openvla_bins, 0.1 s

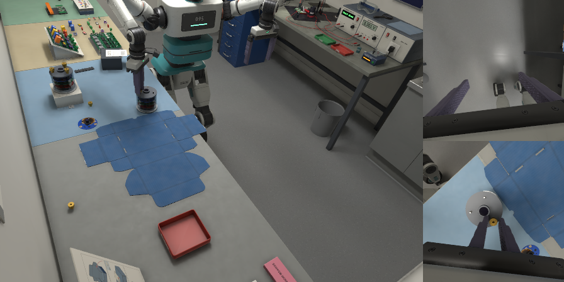R -336 -242 1424, -11 73 67, -27 63 -73, 27. L 231 -411 1531, -12 73 68, -86 27 -44, 128. Base. Camera 948, 11 -73 -68

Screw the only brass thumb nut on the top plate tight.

128 128 128 133 99 100 65 128 128 128 128 128 128 255 128 128 128
